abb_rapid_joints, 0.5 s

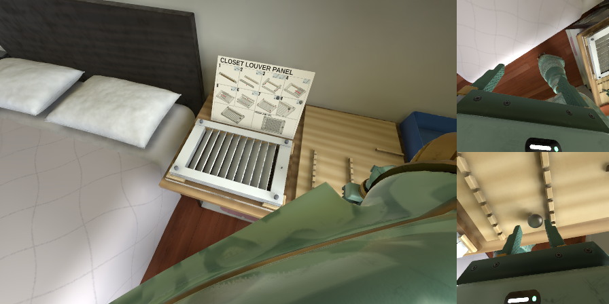R joints -39 14 40 107 65 -97 43, 85 -502 856, 1 0 -100, -71 -70 -1, 47. L joints 113 -22 79 95 -62 -135 -28, 391 413 1369, 0 0 -100, 0 -100 0, 110. Torso joints 490. Base. Head -28 56. Camera 88 -34 1516, 49 -26 -83, -47 -88 0
T_ROB_R: MoveAbsJ [-39.1,14.5,40.1,106.8,64.6,-96.8,42.9], vmax, fine, tool0;
T_ROB_R: g_MoveTo 46.7;
T_ROB_L: MoveAbsJ [113.4,-22.1,79.3,95.1,-62.5,-134.6,-28.1], vmax, fine, tool0;
T_ROB_L: g_MoveTo 110.0;
Set_torso [490.5];
Set_base [0.0,0.0,0.0];
Set_head [-27.9,56.1];

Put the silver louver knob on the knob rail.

T_ROB_R: MoveAbsJ [-38.5,14.2,39.4,105.0,62.7,-94.9,41.5], vmax, fine, tool0;
